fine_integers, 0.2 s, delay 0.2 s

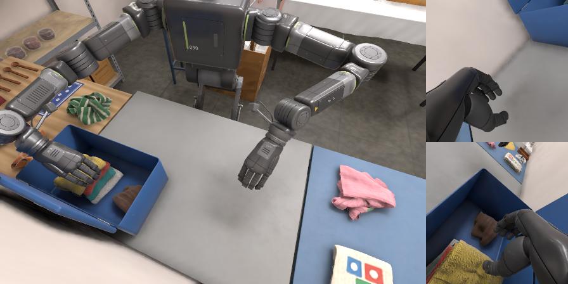R 622 -240 938, 0 4 -100, 12 99 4, 57, tips 15 11 125, 21 82 126, 4 82 126, -13 83 122, -28 85 109. L 519 256 942, 19 -9 -98, -89 42 -21, 30, tips 15 -24 124, 21 -70 125, 4 -69 125, -13 -70 122, -28 -72 109. Base. Camera 785 213 1514, -53 -13 -84, -24 97 0
62193,-23995,93842,1962,31331,670,5661,1533,1082,12459,2128,8236,12580,385,8249,12558,-1275,8262,12189,-2763,8498,10910,51882,25638,94232,-16182,25467,-2682,3038,1525,-2405,12448,2131,-6956,12521,376,-6930,12536,-1269,-6980,12166,-2797,-7206,10877,0,0,0

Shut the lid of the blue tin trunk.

61686,-24004,95599,2918,31247,708,4686,1533,1582,12459,2128,7836,12580,385,7749,12558,-1275,7762,12189,-2762,7906,10913,51881,25624,94236,-16183,25470,-2690,3071,1526,-2383,12405,2135,-7008,12534,375,-6967,12486,-1267,-6992,12145,-2793,-7212,10874,4,-3,-1
